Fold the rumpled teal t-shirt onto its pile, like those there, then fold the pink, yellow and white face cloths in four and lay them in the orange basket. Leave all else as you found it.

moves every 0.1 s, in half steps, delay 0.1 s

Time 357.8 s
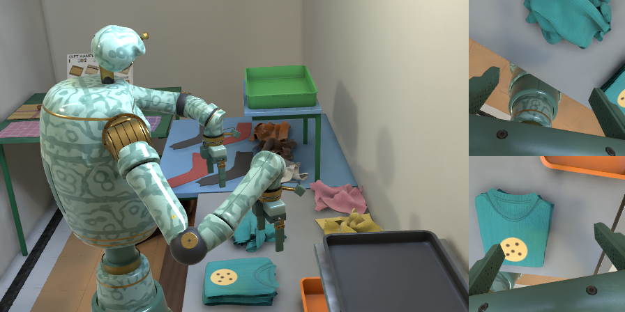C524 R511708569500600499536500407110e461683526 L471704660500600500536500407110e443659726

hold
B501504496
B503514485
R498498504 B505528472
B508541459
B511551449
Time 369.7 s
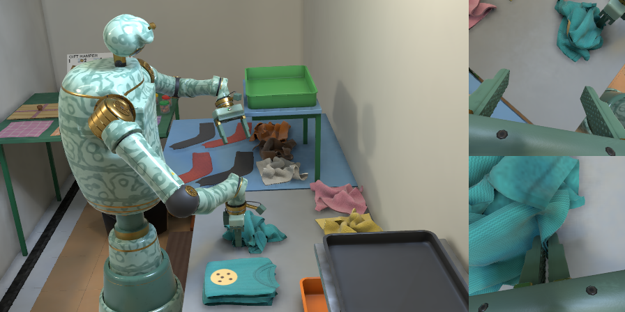C524 R486759642501600500500500400006e452682582 L489696725529582450413500450088e426665805

R498504499
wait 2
R502462513500490496500
R506418526500480491500
R510398533501476489500
R509398530501476489500
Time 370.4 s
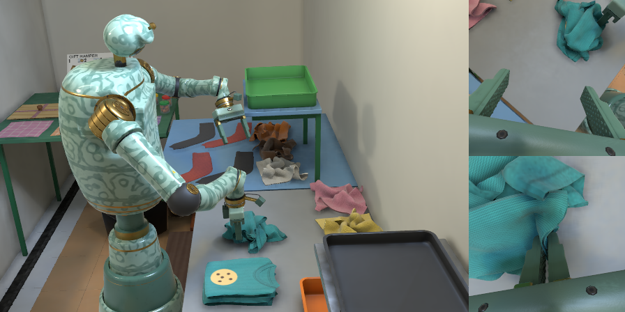C524 R487748646505600501509500400005e455677581 L489696725529582450413500450088e426665805

R511398526502476488500
R512400525502476488500
R513404523502476488500
R515408522505476487500
R517410523506476485500
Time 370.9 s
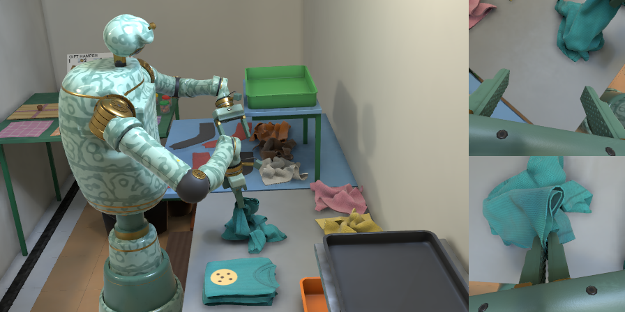C524 R490725652515599505528501404005e461669580 L489696725529582450413500450088e426665805

R517414523508476486500
R516414520508476486500
R517416519508476486500
R517416519508476486500
R516416516508478486500
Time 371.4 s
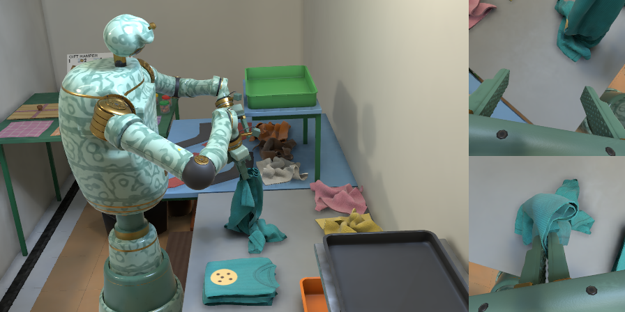C524 R495701658526595516549502413005e465658579 L489696725529582450413500450088e426665805

R514416512508478486500e507470495
R511416508508476486500e504474493
R511412506510476485500e500474488
R509410505512476486500e497474485
R506410506513476489500e498474487
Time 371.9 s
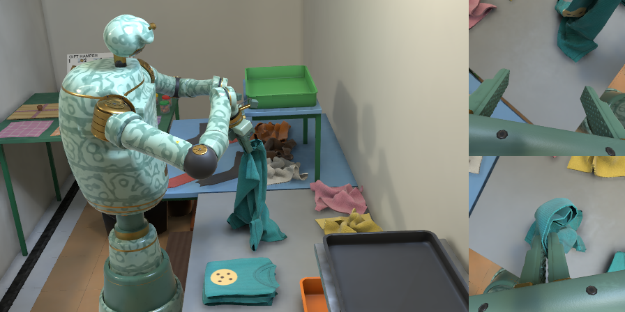C524 R499679661533590529566500425005e466650577 L489696725529582450413500450088e426665805

R504410505513478489500e498476487
R504410505514478487500
R504410505514476487500
R504408505513476489500
R502414505515478490500
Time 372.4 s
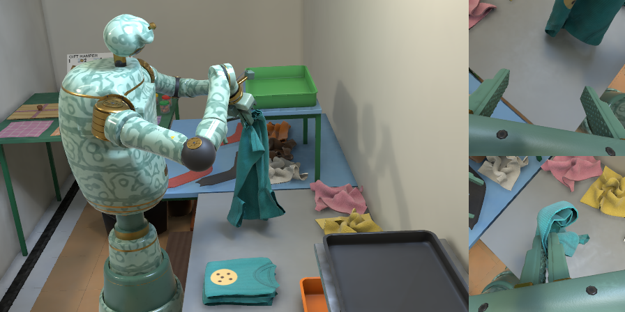C524 R501652662533581549582500443005e466641574 L489696725529582450413500450088e426665805

R500446504508486493500
R500482500
hold
hold
hold
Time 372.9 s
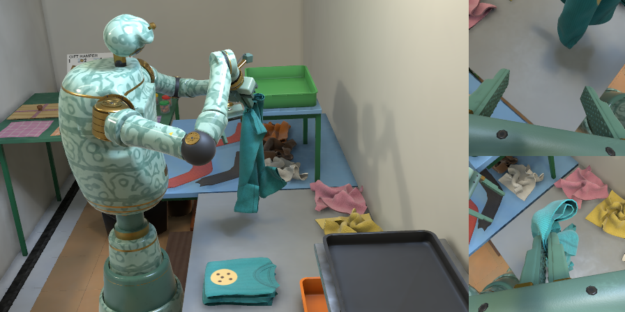C524 R501643663532577555586500450005e466639574 L489696725529582450413500450088e426665805

hold
hold
hold
hold
hold
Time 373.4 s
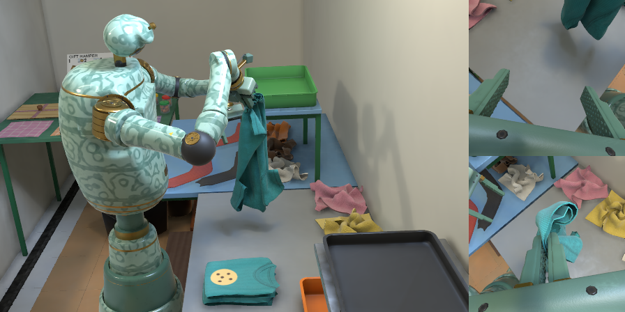C524 R501643663532577555586500450005e466639574 L489696725529582450413500450088e426665805

hold
hold
hold
hold
hold
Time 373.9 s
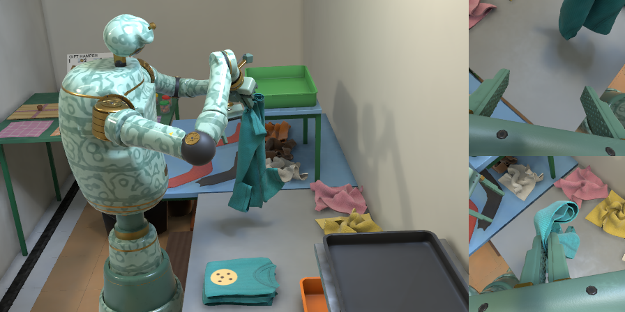C524 R501643663532577555586500450005e466639574 L489696725529582450413500450088e426665805

hold
hold
hold
hold
hold
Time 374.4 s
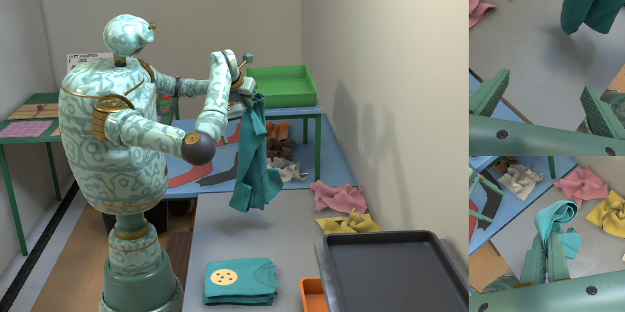C524 R501643663532577555586500450005e466639574 L489696725529582450413500450088e426665805

hold
hold
hold
hold
hold
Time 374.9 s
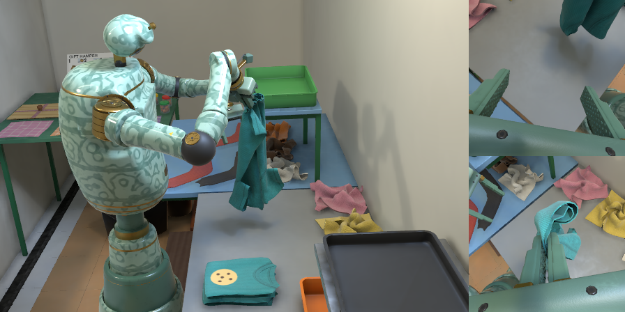C524 R501643663532577555586500450005e466639574 L489696725529582450413500450088e426665805

hold
hold
hold
hold
hold
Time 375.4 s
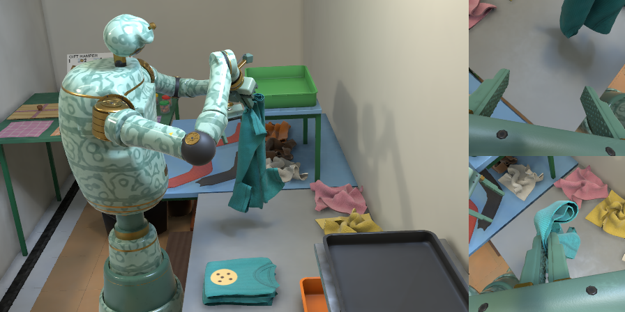C524 R501643663532577555586500450005e466639574 L489696725529582450413500450088e426665805

hold
hold
hold
hold
hold
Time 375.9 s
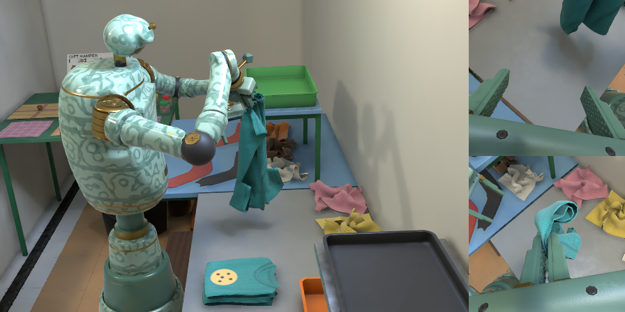C524 R501643663532577555586500450005e466639574 L489696725529582450413500450088e426665805

hold
hold
hold
hold
hold
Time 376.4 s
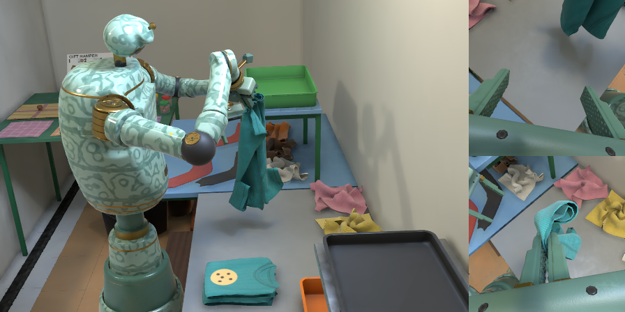C524 R501643663532577555586500450005e466639574 L489696725529582450413500450088e426665805

hold
hold
hold
hold
hold
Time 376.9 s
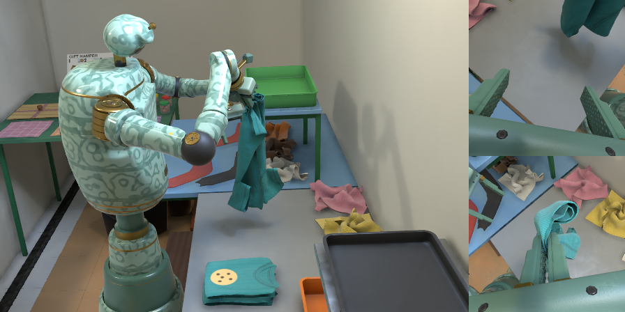C524 R501643663532577555586500450005e466639574 L489696725529582450413500450088e426665805

hold
hold
hold
hold
hold
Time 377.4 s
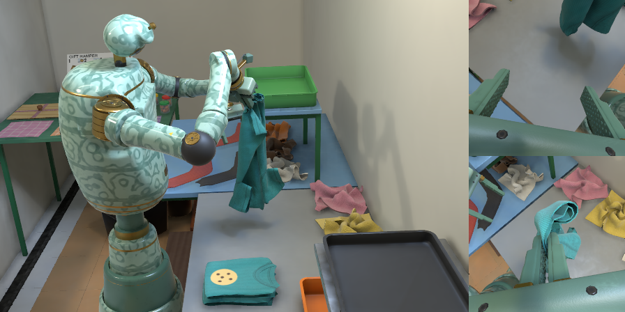C524 R501643663532577555586500450005e466639574 L489696725529582450413500450088e426665805

hold
hold
hold
hold
hold
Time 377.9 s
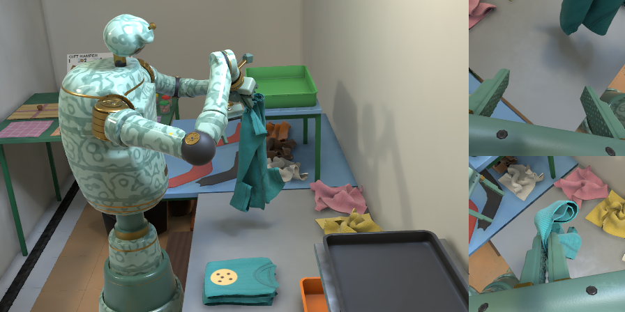C524 R501643663532577555586500450005e466639574 L489696725529582450413500450088e426665805

hold
hold
hold
hold
hold
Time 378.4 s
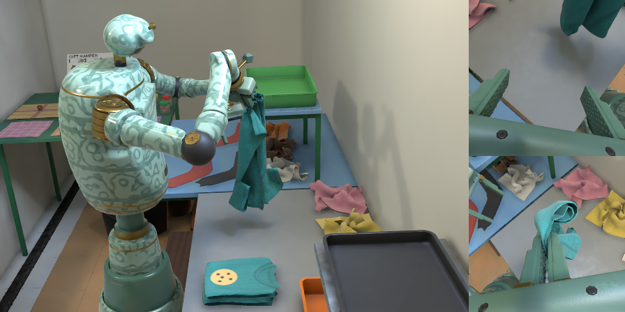C524 R501643663532577555586500450005e466639574 L489696725529582450413500450088e426665805

hold
R509504505503514499500 L506488476490492497497
R519508506503530499500 L513478450479486493500
R526510507500536500500 L516476441473482492497
R524510506500536500500e514490521 L518476442473482492494
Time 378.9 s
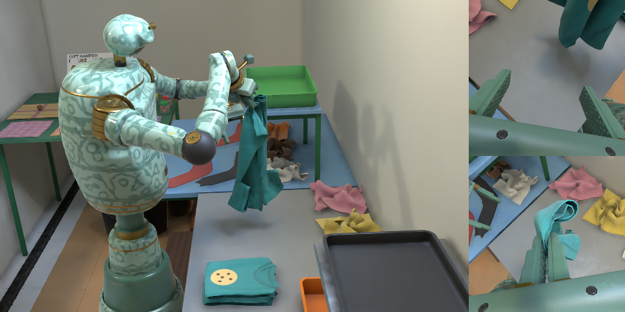C524 R504644664538576552580500441005e467639575 L490694720533577446416498446085e427668803

R523510508500538500500 L516474441473482492500
R523512508500538500500 L516474441474482490497e505554462
R524512506500538500500 L515474442474482490500e503556456
R522510505500538500500 L515474442473482492497e503556449
R522510505500538500500 L517476443473482492500
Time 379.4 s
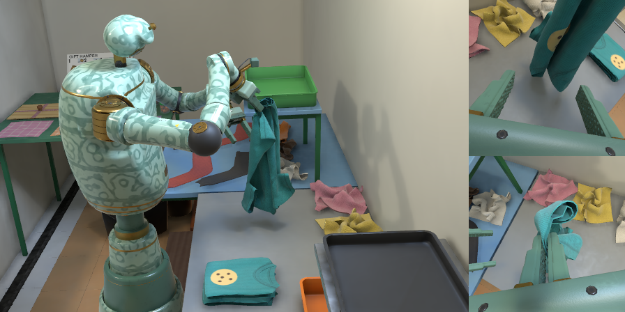C524 R511648666554577534552500415005e472634582 L496687703550557435427488433073e429683791

R522512505500536500500 L516476445475482491497
R522510505500536500500 L515474444475482491500
R520510504500538500500 L515474442474482490497
R519510506500538500500 L515474442474482490500
R519510506500538500500 L515476444473482492497
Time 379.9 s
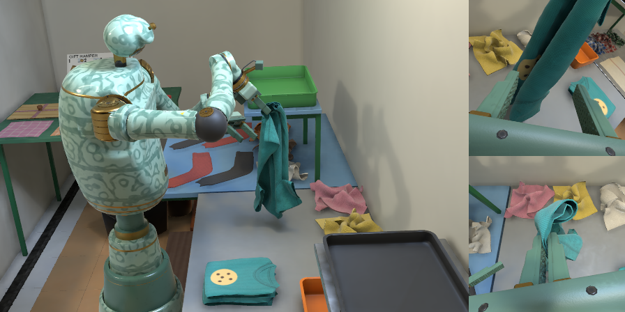C524 R517651667563577513520500402005e475627592 L501680688565536433437476426067e428698772

R520510504500538500500 L515474444473482492500
R519512506500538500500 L516474445475482491496
R518512505501536498500 L515474447475482491500
R518510505501534498500e506482547 L512476449475484491500
R510504503500522500500e504492530 L507484467485490494500
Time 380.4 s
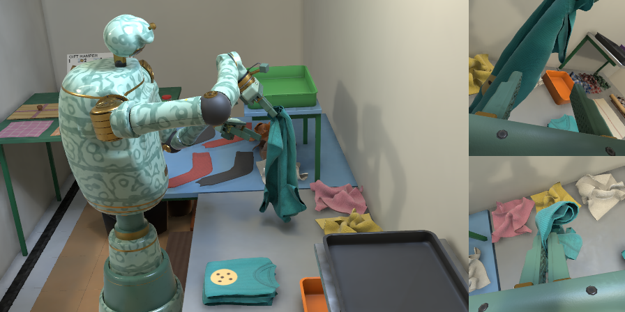C524 R523654668564576491486500401005e478621603 L505673674578515439448461424060e423708747

R502500501500508500500 L502494488495496497500
L498500499
hold
hold
hold
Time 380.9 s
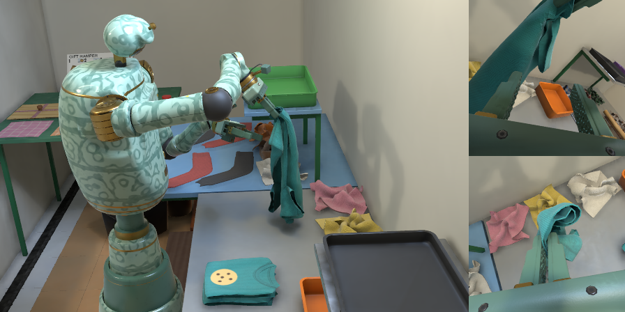C524 R524655669563576487479500402005e478620605 L506672671580511441449459424060e421709744

hold
hold
hold
hold
hold
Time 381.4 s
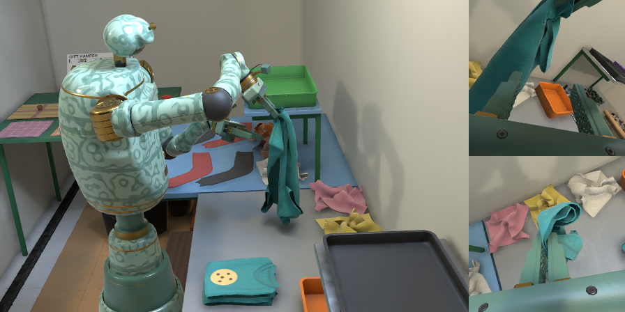C524 R524655669563576487480500402005e478620605 L506672671580511441449459424060e421709744

hold
R499498502500502500500
hold
hold
hold
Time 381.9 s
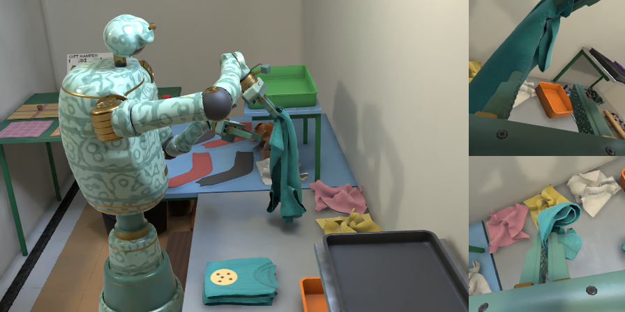C524 R524655669563576486479500402005e478620605 L506672671580511441449459424060e421709744

hold
hold
hold
hold
hold
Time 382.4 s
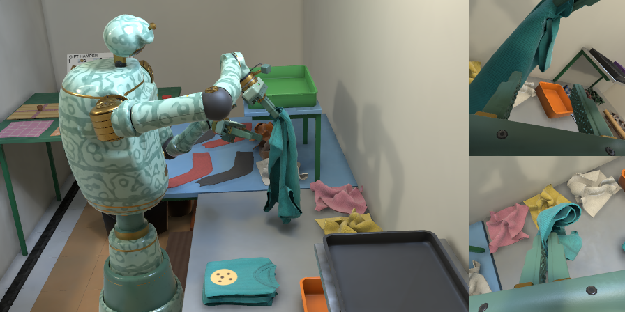C524 R524655669563576486479500402005e478620605 L506672671580511441449459424060e421709744

hold
hold
hold
hold
hold
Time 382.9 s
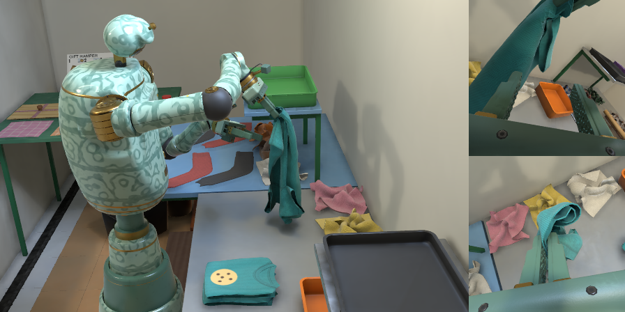C524 R524655669563576486479500402005e478620605 L506672671580511441449459424060e421709744

hold
hold
hold
hold
hold
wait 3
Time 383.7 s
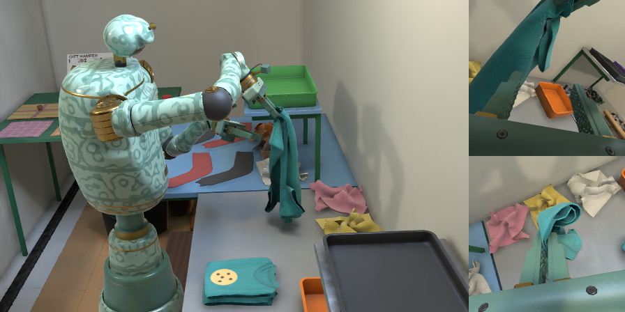C524 R524655669563576486479500402005e478620605 L506672671580511441449459424060e421709744

hold
hold
hold
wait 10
L518496492500500500493
L536494483500500500486
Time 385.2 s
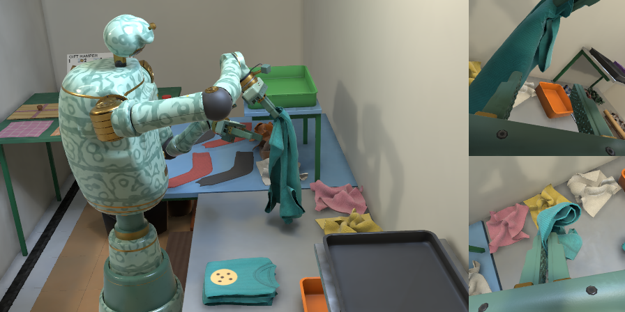C524 R524655669563576486479500402005e478620605 L506672671580511441449459424060e421709744

L544494478
L542496477500500500497
R498498499 L539498474
L538502473500500500497
L532504474
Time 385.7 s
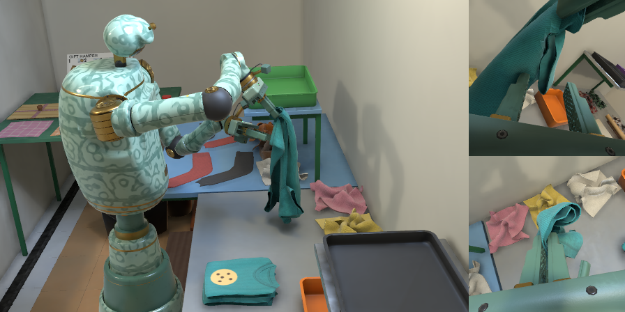C524 R524655669563576486479500402005e478620605 L519671664580511441449459424040e432705738

L524504481
L512502491
hold
hold
L498498499500500500486
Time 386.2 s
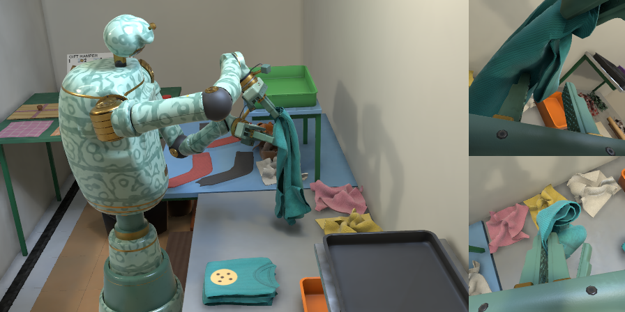C524 R524655669563576486479500402005e478620605 L523672662580511441449459424040e435704736

hold
hold
hold
L499500502500500500487
hold
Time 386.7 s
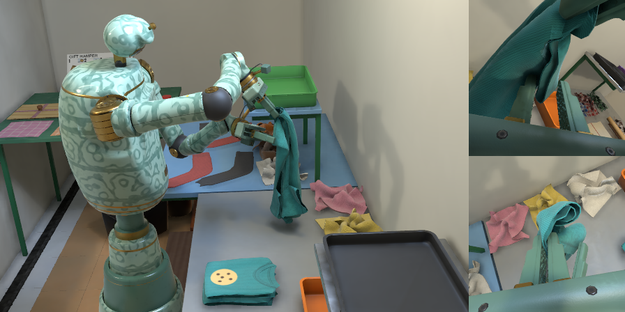C524 R524655669563576486479500402005e478620605 L523672661580511441449459424014e435704735

hold
hold
L498498499500500500493
L498498499500500500493
hold
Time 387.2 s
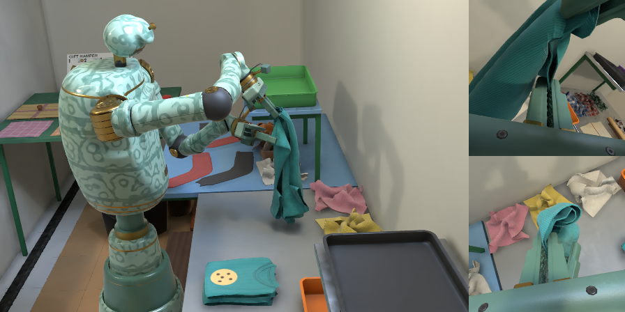C524 R524655669563576486479500402005e478620605 L523672662580511441449459424003e435704735

hold
hold
hold
hold
hold
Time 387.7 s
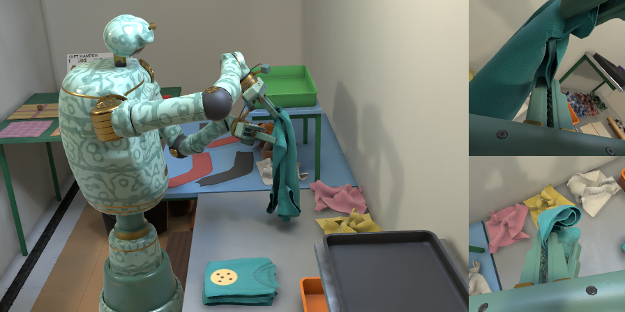C524 R524655669563576486479500402005e478620605 L523672662580511441449459424003e435704735

hold
hold
hold
hold
hold
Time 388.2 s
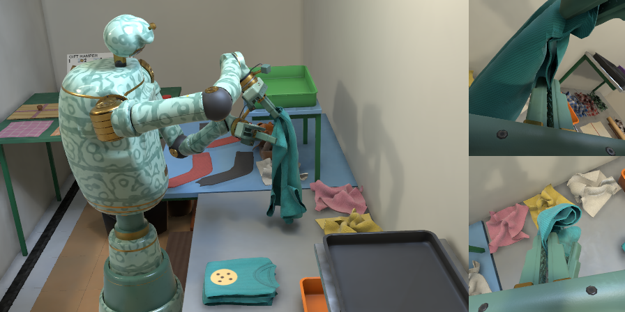C524 R524655669563576486479500402005e478620605 L523672662580511441449459424003e435704735

hold
hold
hold
hold
hold
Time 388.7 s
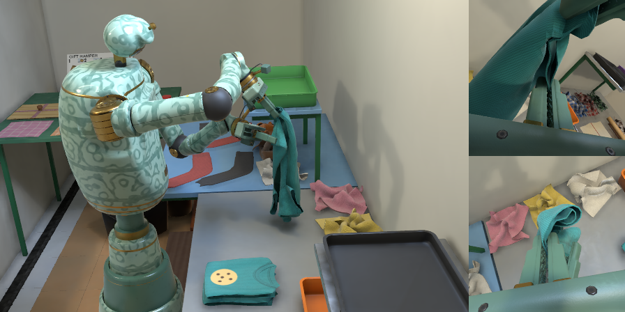C524 R524655669563576486479500402005e478620605 L523672662580511441449459424003e435704735

hold
hold
hold
hold
hold
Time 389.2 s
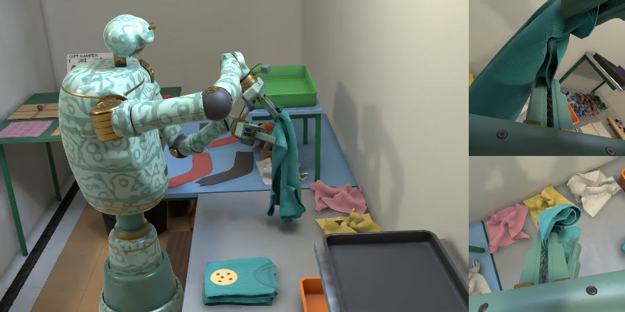C524 R524655669563576486479500402005e478620605 L523672662580511441449459424003e435704735

hold
hold
hold
hold
hold
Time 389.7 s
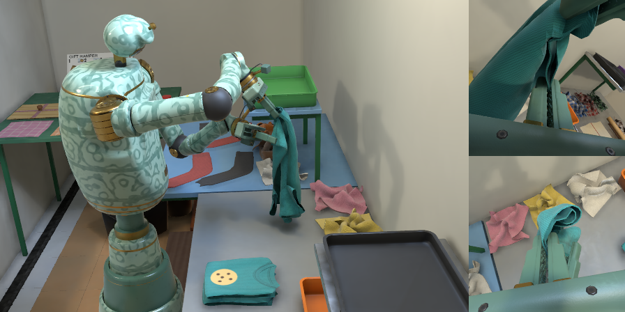C524 R524655669563576486479500402005e478620605 L523672662580511441449459424003e435704735

hold
hold
hold
hold
hold
hold
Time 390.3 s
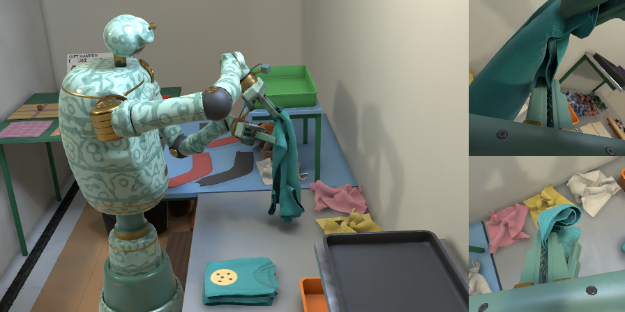C524 R524655669563576486479500402005e478620605 L523672662580511441449459424003e435704735

hold
hold
hold
hold
hold
hold
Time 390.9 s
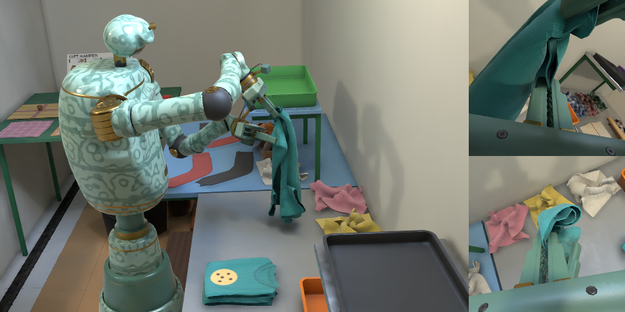C524 R524655669563576486479500402005e478620605 L523672662580511441449459424003e435704735

hold
hold
hold
hold
hold
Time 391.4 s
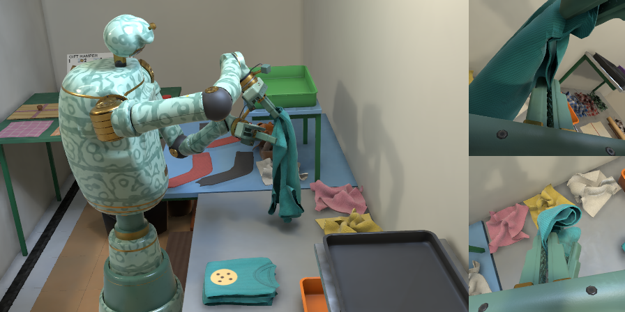C524 R524655669563576486479500402005e478620605 L523672662580511441449459424003e435704735

hold
hold
hold
hold
hold
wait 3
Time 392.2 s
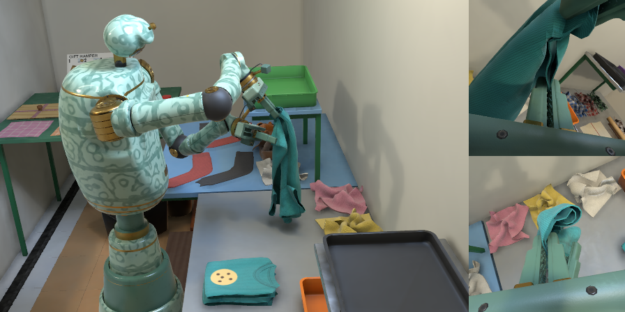C524 R524655669563576486479500402005e478620605 L523672662580511441449459424003e435704735

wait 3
R497498501500500500514
R497498501500500500534
R495496502
R490490501500500500516
R470466497
R450446491500498500500
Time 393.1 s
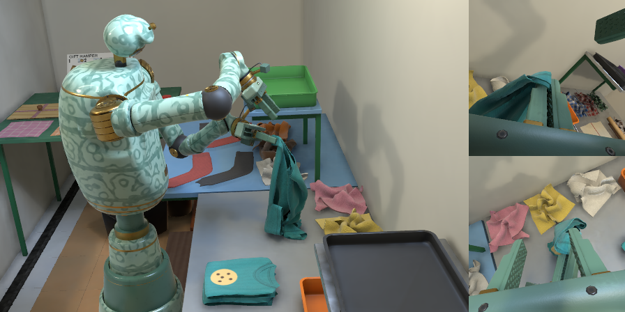C524 R523654669563576486479500402055e478619605 L523672662580511441450459424003e435704735

R456458481501486498500 L496498503507506499500
R474482468501472494500 L494498506513514500500
R488498450499466493500 L495498509515518501500
R493502437499466493503e478564406 L495496513517518502500
R493502430500466491500 L492492519518516501500
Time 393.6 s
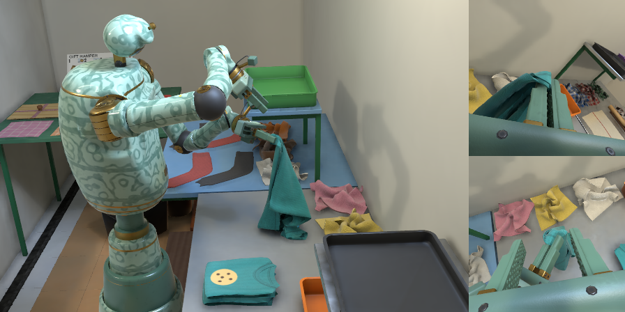C524 R514646662567574498496501400055e474617592 L522672663575516435443464426003e440701742

R491502424500466491503 L490488522516516500500
R492502423500466491500 L489486524515518501500
R493502425499466493500 L491486525517518502500
R493502437499466493500 L492486523517518502500
R491504450500466491500 L491484520517518502500
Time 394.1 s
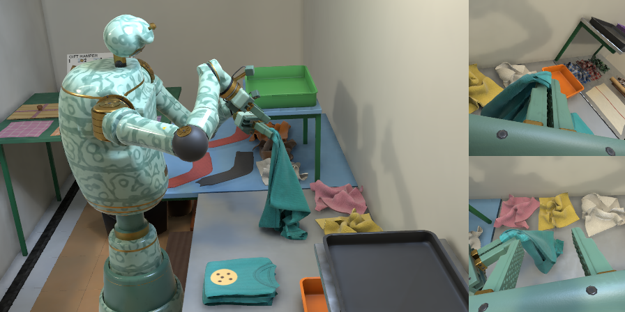C524 R512647641569569523531501405060e456637561 L519669669562529427431476431003e450690759

R490506460505466491500 L488482518520522502500
R488508468508466490500 L487478516522526501500
R486514472508466489500 L489472517524526502500
R487520474508464489500 L489468517526526503500
R486526476510464490500 L488462518526528503500
